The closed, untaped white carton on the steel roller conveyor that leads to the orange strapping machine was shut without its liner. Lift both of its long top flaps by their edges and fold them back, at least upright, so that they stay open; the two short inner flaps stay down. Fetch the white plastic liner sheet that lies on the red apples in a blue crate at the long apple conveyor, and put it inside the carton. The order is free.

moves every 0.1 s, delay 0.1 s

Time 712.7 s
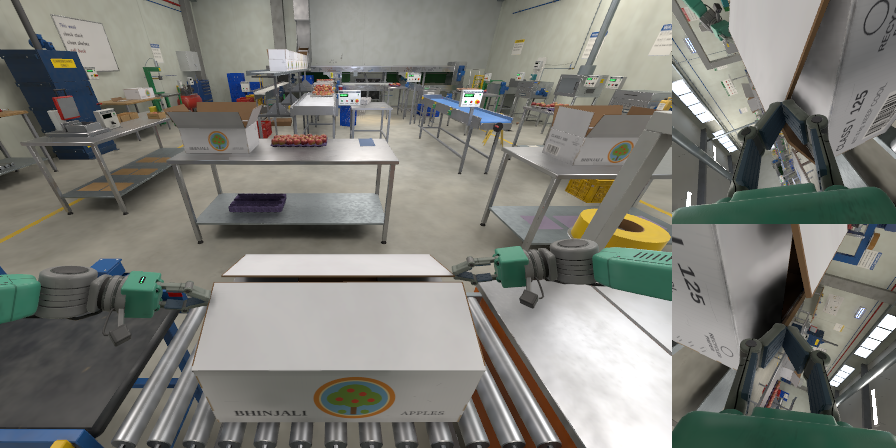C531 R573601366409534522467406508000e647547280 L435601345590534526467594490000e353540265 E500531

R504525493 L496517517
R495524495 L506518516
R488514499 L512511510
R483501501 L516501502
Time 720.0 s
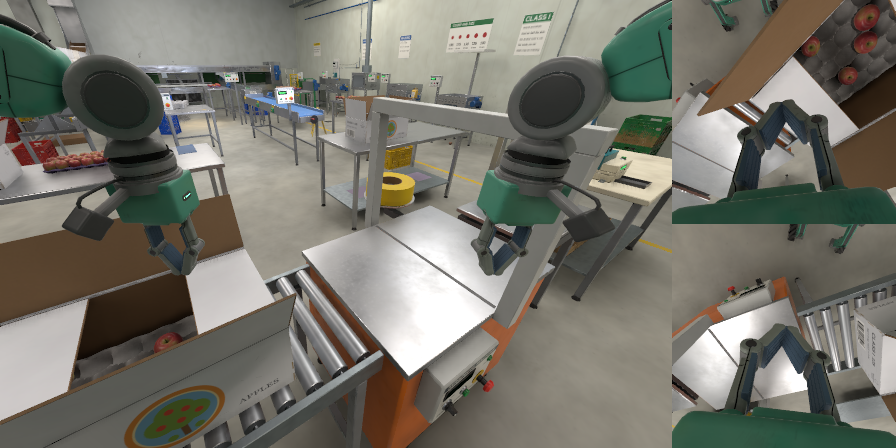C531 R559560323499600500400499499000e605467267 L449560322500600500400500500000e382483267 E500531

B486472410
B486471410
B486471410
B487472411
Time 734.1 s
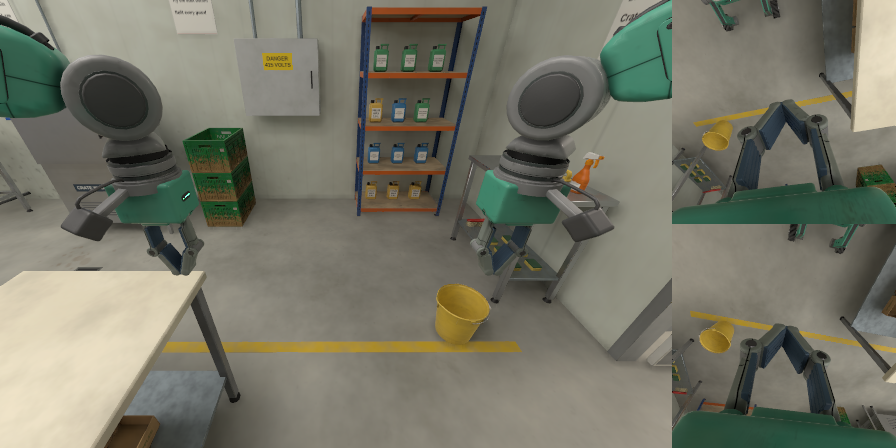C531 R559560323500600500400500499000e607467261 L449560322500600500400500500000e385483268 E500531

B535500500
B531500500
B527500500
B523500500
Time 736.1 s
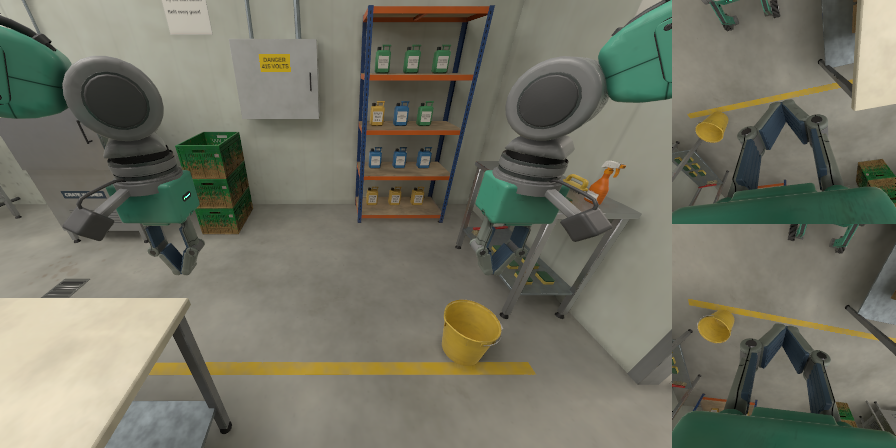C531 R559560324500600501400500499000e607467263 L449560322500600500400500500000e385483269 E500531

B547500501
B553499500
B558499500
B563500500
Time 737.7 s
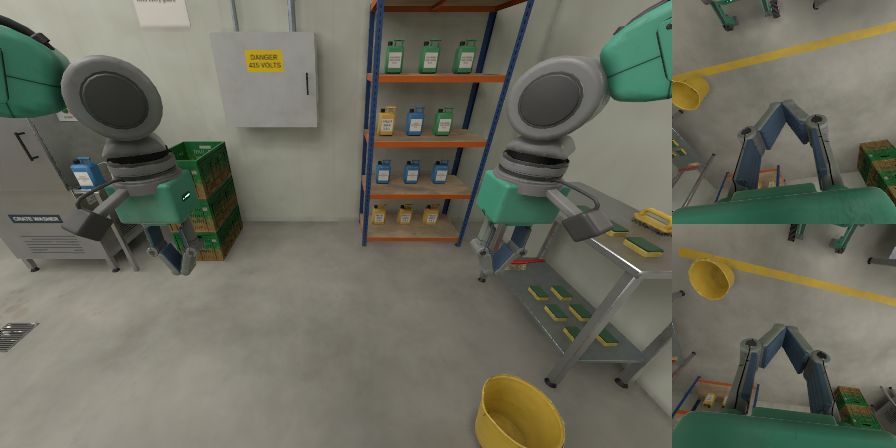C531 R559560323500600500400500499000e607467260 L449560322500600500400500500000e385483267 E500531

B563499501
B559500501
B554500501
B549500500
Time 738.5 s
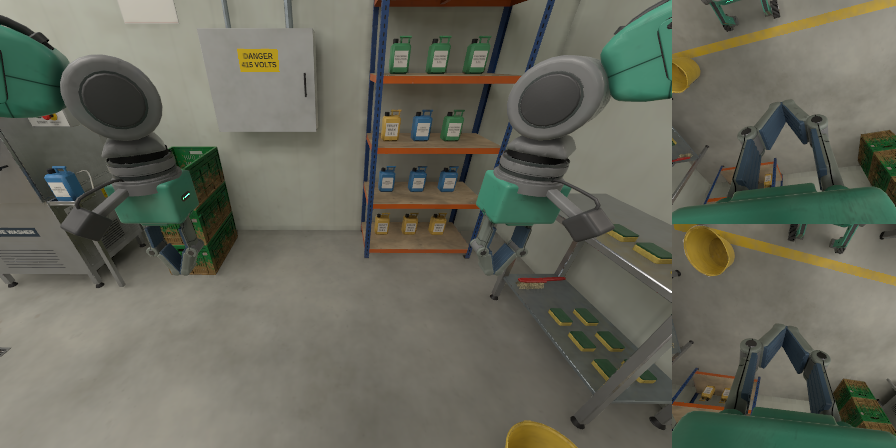C531 R559560323500600500400500499000e607467261 L449560321500600500400500500000e385483268 E500531

B515500500
B507500500
B503500502
B505500505
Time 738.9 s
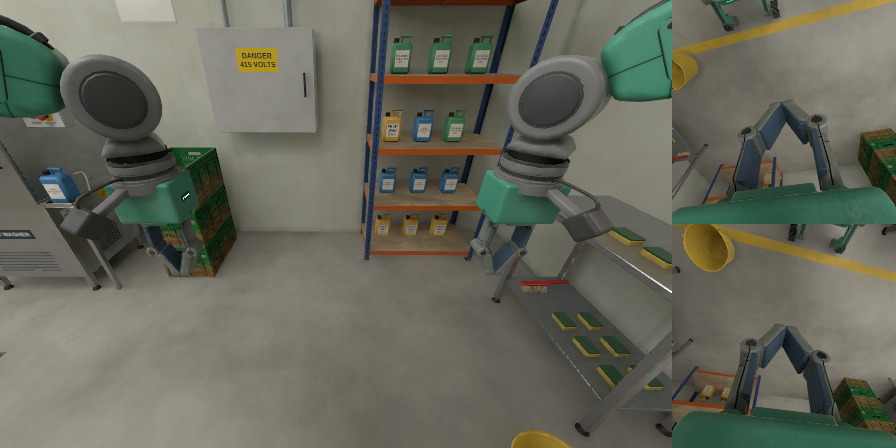C531 R559560323500600500400500499000e607467263 L449560321500600500400500500000e385483270 E500531

B511500510
B516500516
B522500522
B528501527
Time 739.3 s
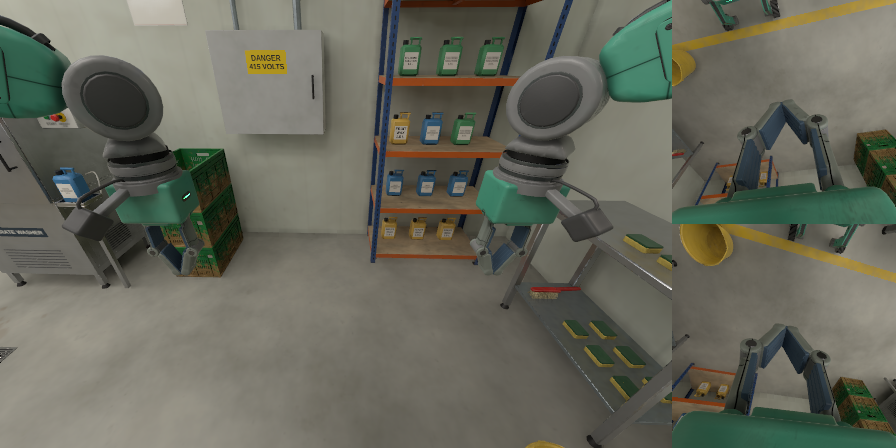C531 R559560323499600500400499499000e607467262 L449560322500600500400500499000e385483271 E500531

B533501532
B538501537
B543501542
B547502546
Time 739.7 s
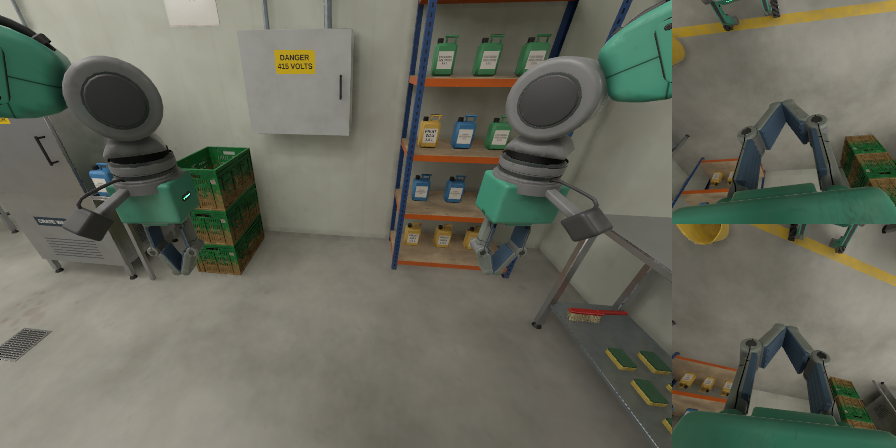C531 R559560323500600501400500499000e607467261 L449560322500600500400500500000e386483271 E500531

B551503550
B556503555
B560503559
B563504562
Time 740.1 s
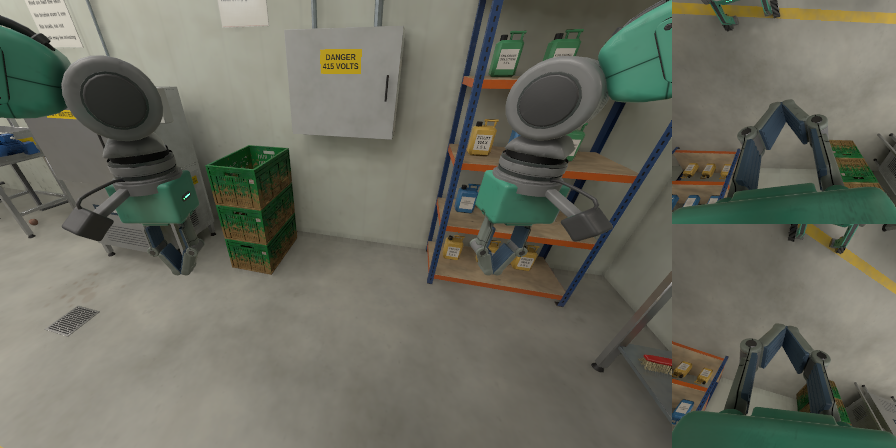C531 R559560323499600500400499499000e607467259 L449560322500600500400500500000e385483270 E500531

B567504565
B570504568
B572505571
B574505574
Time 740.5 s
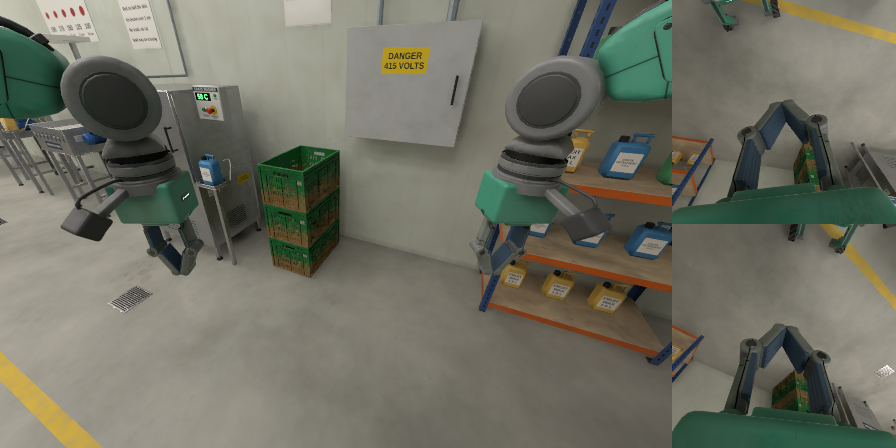C531 R558560323499600500400499499000e607467258 L449560322500600500400500500000e385483270 E500531

B576505575
B578505576
B579506577
B580506578
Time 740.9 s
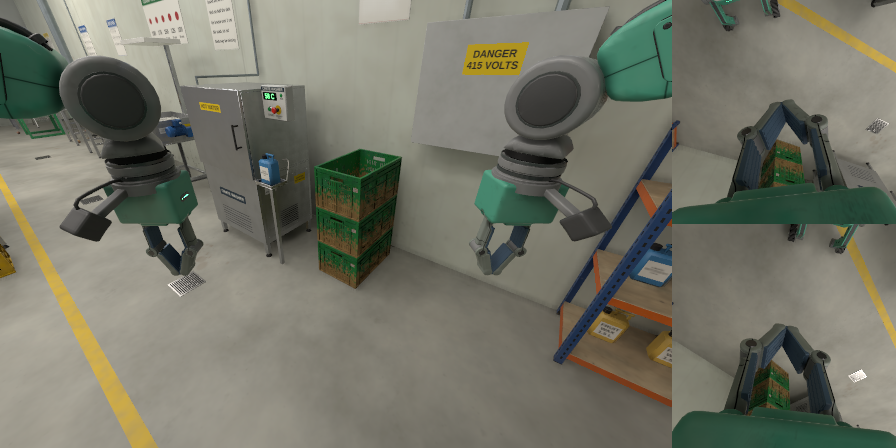C531 R558560323499600500400499499000e607467257 L449560322500600500400500500000e385483269 E500531

B580506578
B579506578
B578506578
B578505577
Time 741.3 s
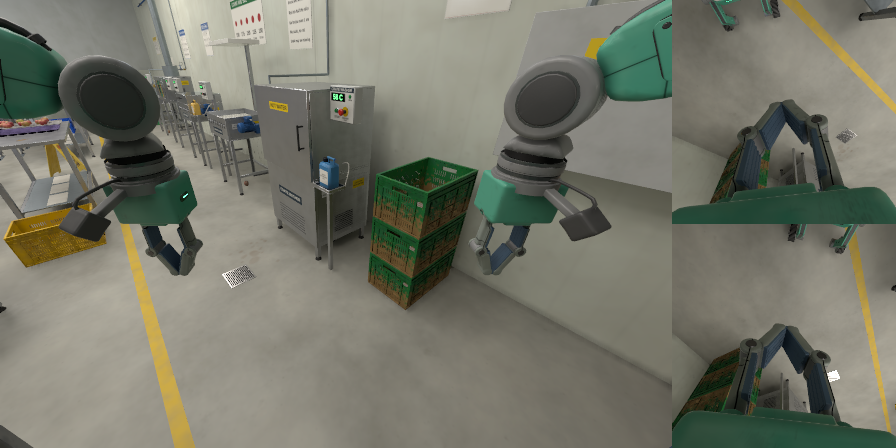C531 R558561323499600500400499499000e607467257 L448560322500600500400500500000e385483269 E500531

B577505575
B575505573
B572505571
B570504570
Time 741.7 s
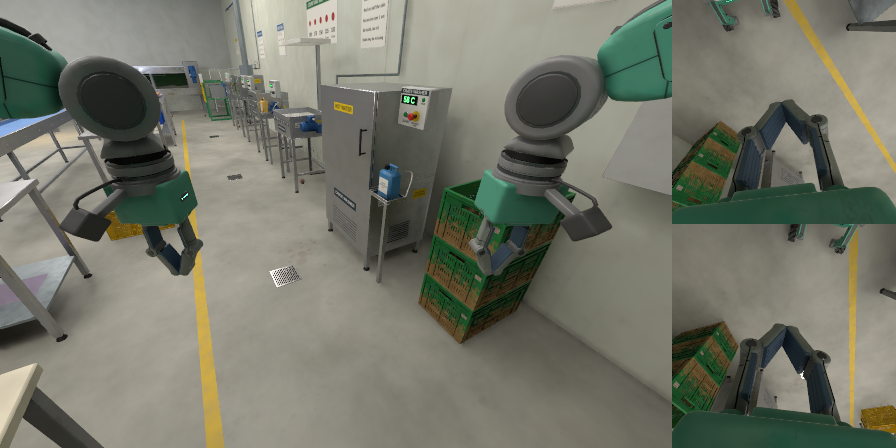C531 R558561323499600500400499499000e607467257 L449560322500600500400500500000e385483269 E500531

B567504567
B564504563
B560504559
B557503555
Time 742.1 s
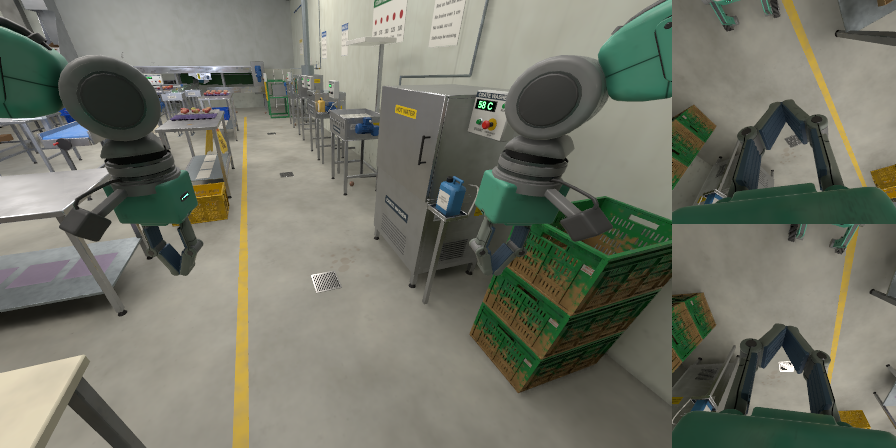C531 R558560323500600500400500499000e607467258 L449560322500600500400500500000e385483269 E500531

B553502551
B548502547
B543502543
B538502538
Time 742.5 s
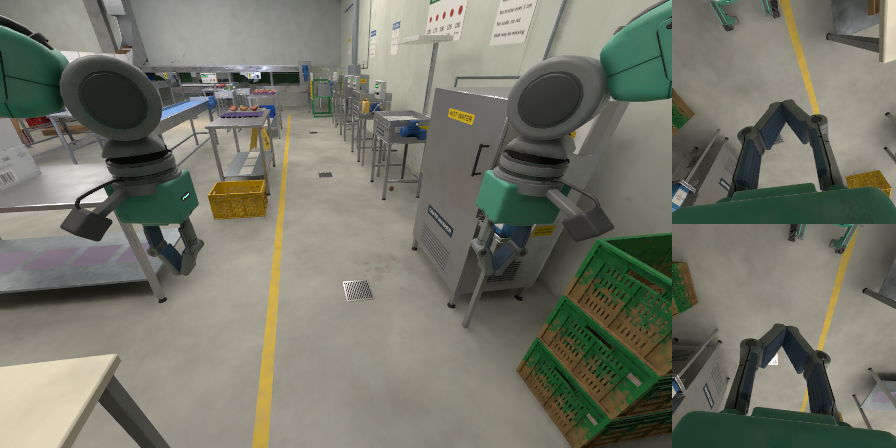C531 R559560323500600500400500499000e607467259 L449560322500600500400500500000e385483269 E500531

B533501533
B528501528
B523500522
B518500517
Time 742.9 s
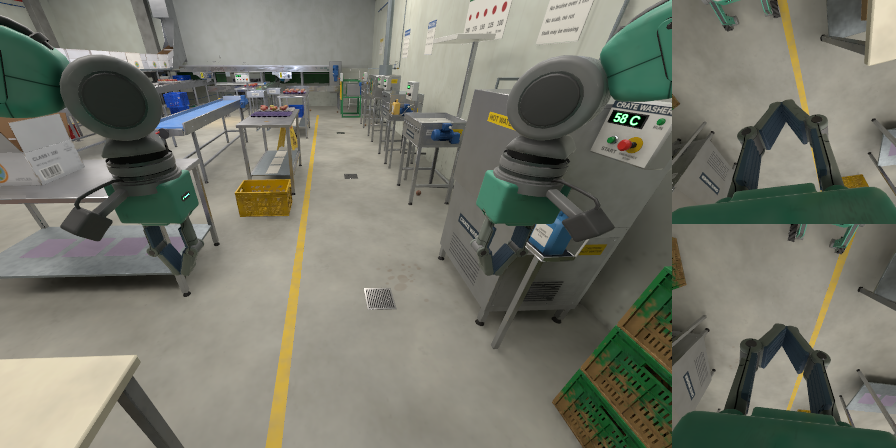C531 R559560323500600500400500499000e608467261 L449560322500600500400500500000e385483270 E500531

B512500512
B506500506
B504500502
B508500500
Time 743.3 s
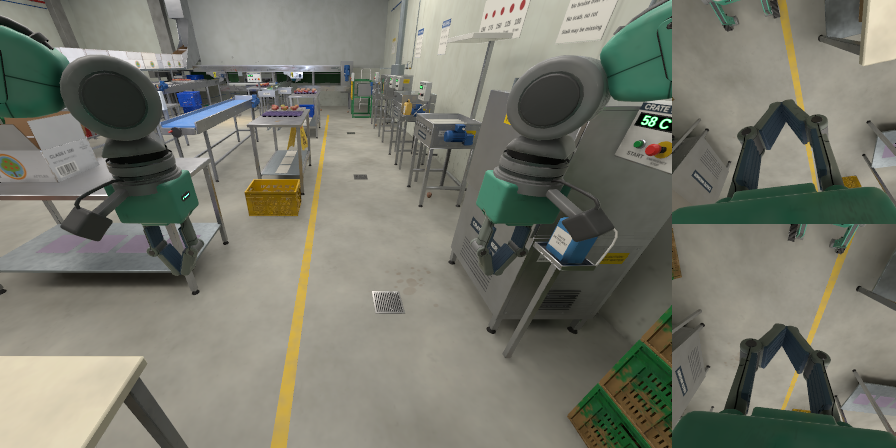C531 R559560323500600500400500499000e607467263 L449560322500600500400500500000e385483270 E500531

B517500500
B526500500
B535500500
B544500500
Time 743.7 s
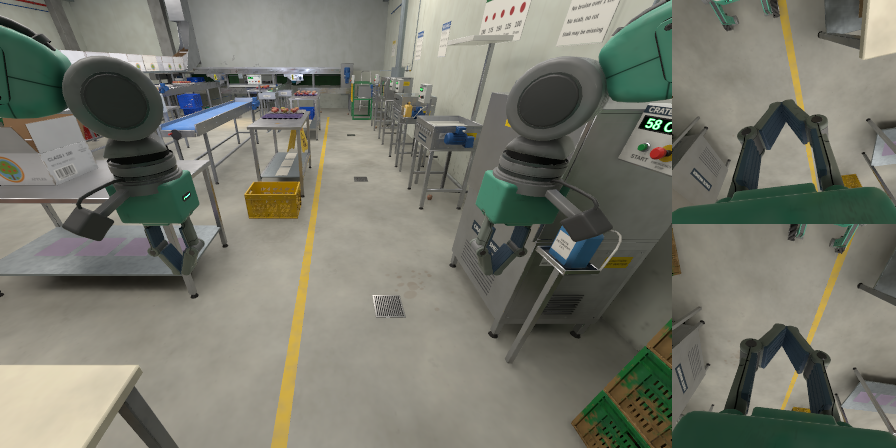C531 R559560324500600501400500499000e607467263 L449560322500600500400500500000e385483270 E500531

B551500500
B558500501
B563500501
B568500501
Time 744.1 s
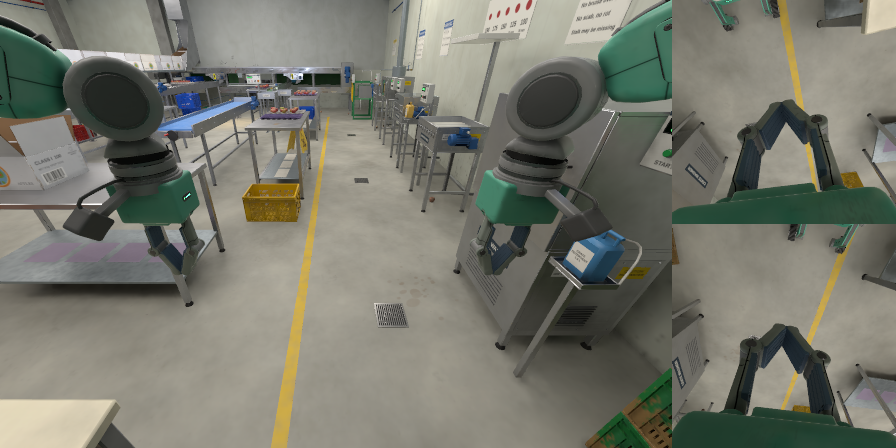C531 R559560324500600501400500499000e607467261 L449560322500600500400500500000e385483268 E500531

B571500500
B574500500
B575500501
B574500501
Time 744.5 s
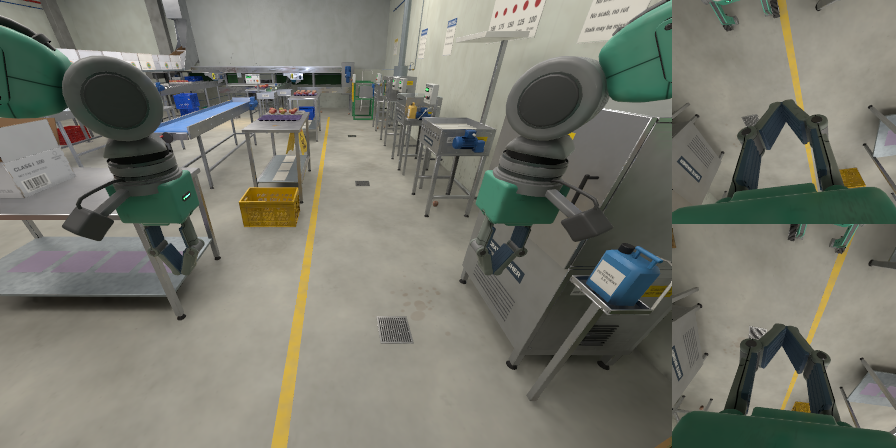C531 R559560323500600500400500499000e607467260 L449560322500600500400500500000e385483267 E500531

B574500501
B572500500
B569500501
B564500501
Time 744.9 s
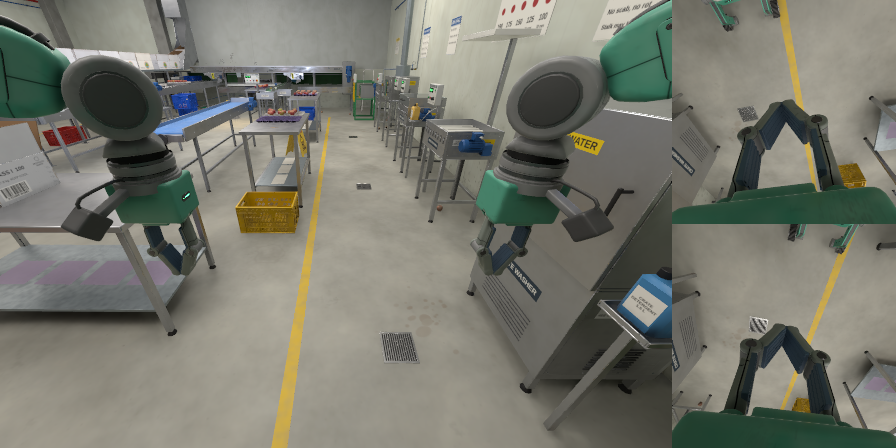C531 R559560323500600500400500499000e607467260 L449560322500600500400500500000e385483267 E500531

B559500501
B552500500
B545500500
B537500500
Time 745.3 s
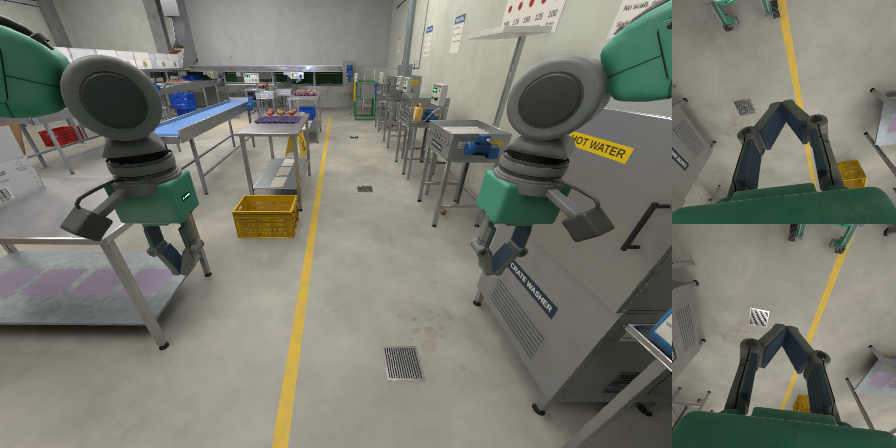C531 R559560323500600500400500499000e607467261 L449560321500600500400500500000e385483267 E500531

B529500500
B520500500
B511500500
B504500501
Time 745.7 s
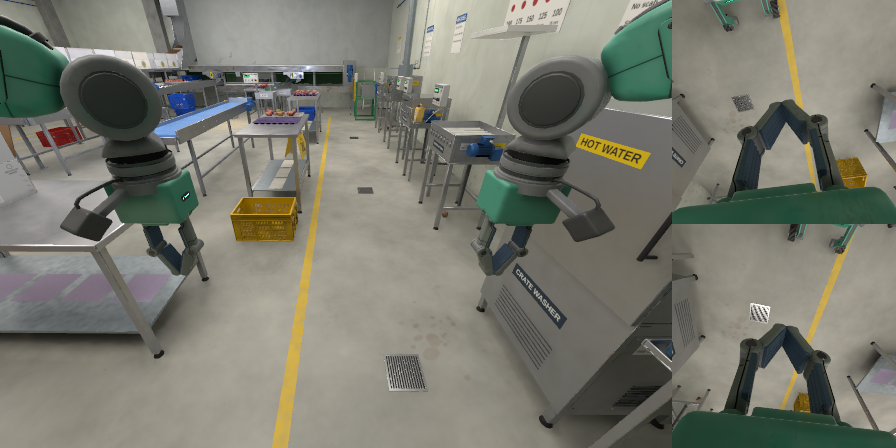C531 R559560323500600500400500499000e607467262 L449560321500600500400500500000e385483269 E500531

B504500505
B509500510
B516500516
B522501521
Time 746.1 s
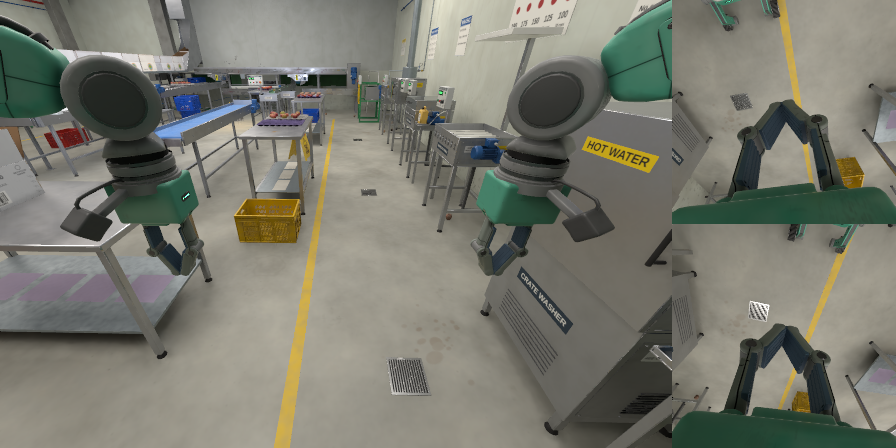C530 R559560323499600501400499499000e607467263 L449560322500600501400500500000e385483271 E500531

B528501527
B533501532
B538501537
B543502542
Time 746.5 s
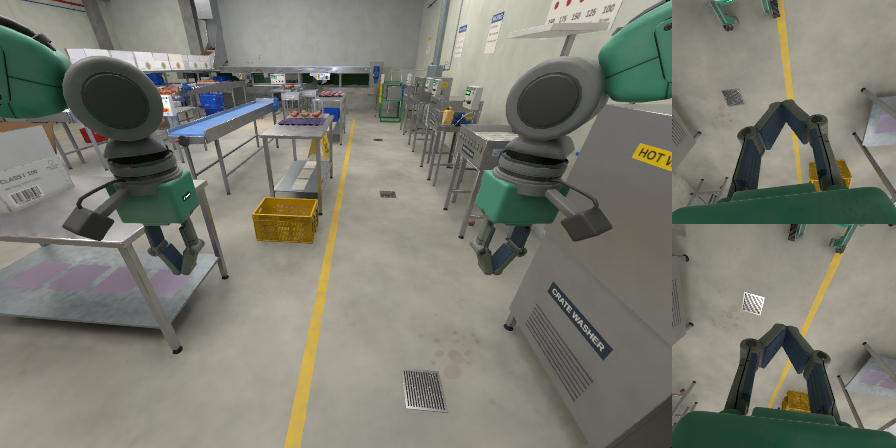C531 R559560323499600500400499499000e607467261 L449560322500600500400500500000e386483271 E500531

B547502546
B552502551
B556503555
B560503559
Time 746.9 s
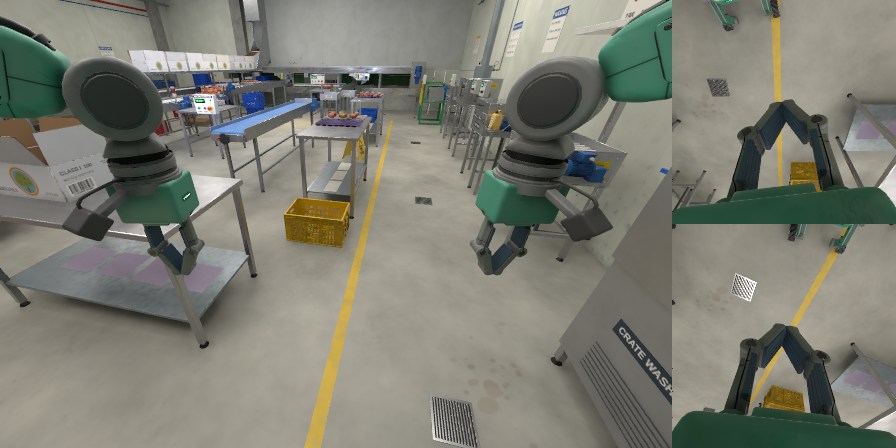C531 R559560323499600500400499499000e607467259 L449560322500600500400500500000e386483270 E500531

B564504562
B567504566
B570505569
B572505572
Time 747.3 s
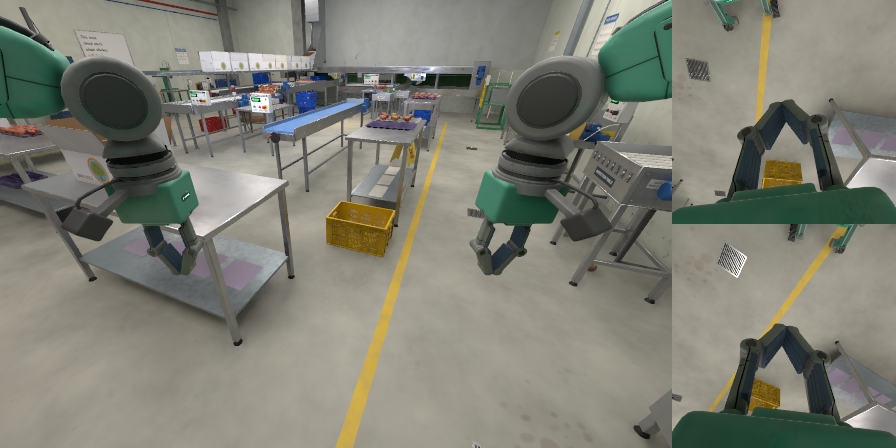C531 R558561323499600500400499499000e607467258 L449560322500600500400500500000e385483270 E500531

B575505573
B576505574
B578505576
B579506578
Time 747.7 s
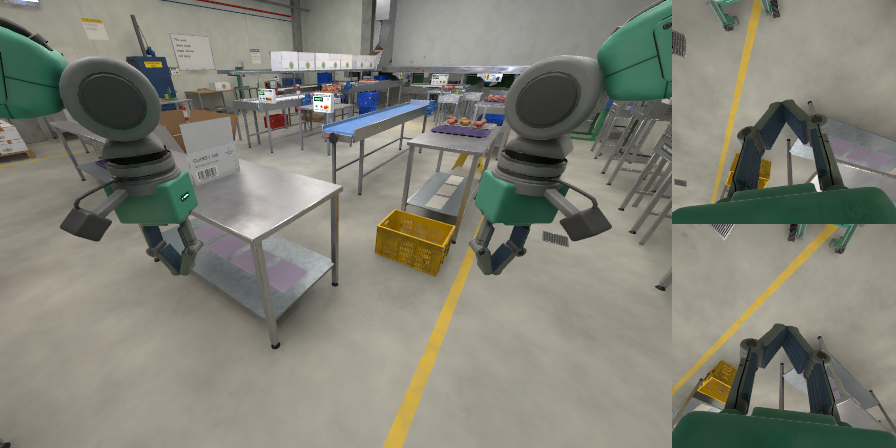C531 R558560323499600500400499499000e607467257 L449560322500600500400500500000e385483270 E500531

B579506579
B579506579
B579505578
B579505577
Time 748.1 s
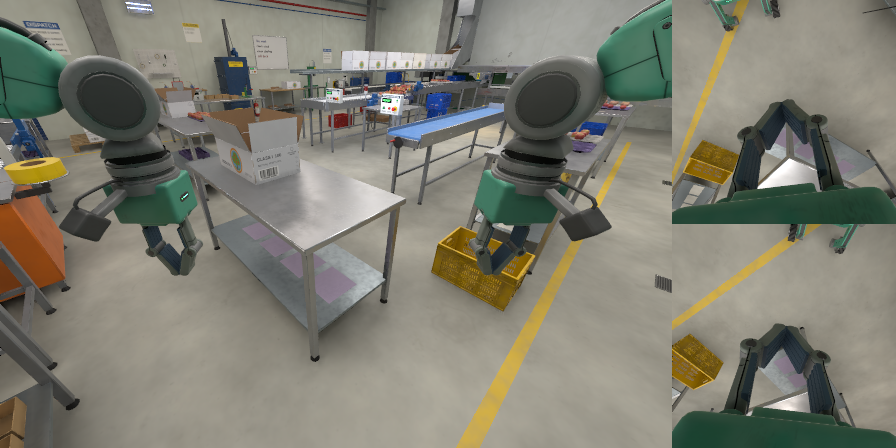C531 R558560323499600500400499499000e607467257 L448560322500600500400500500000e385483269 E500531

B577505576
B577506575
B574505573
B572505571
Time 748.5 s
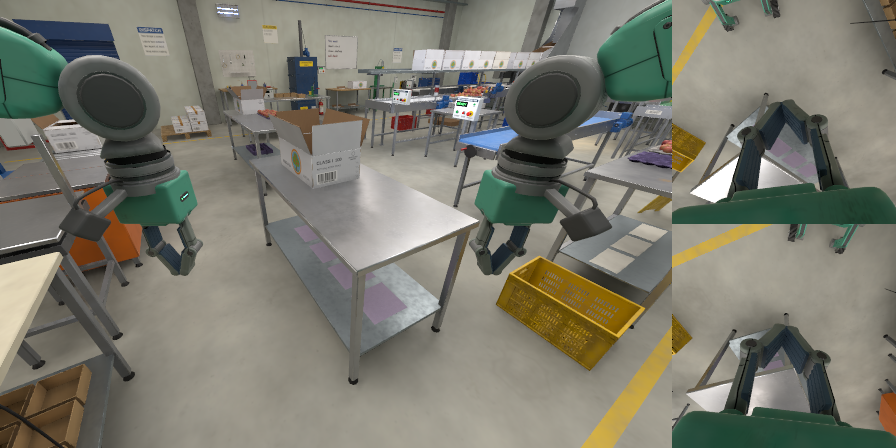C531 R558560323499600500400499499000e607467257 L449560322500600500400500500000e385483269 E500531

B569504568
B566504565
B563504562
B559504558
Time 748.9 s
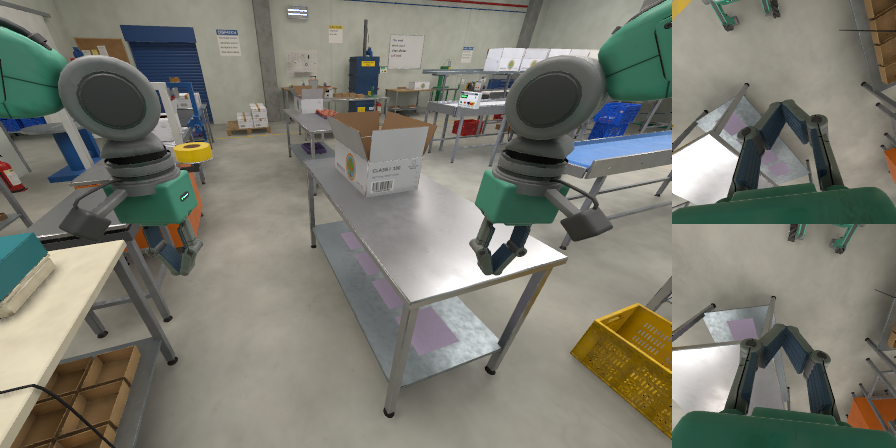C531 R558560323500600500400500499000e607467258 L449560322500600500400500500000e385483269 E500531

B556503555
B551502551
B546502546
B542501541
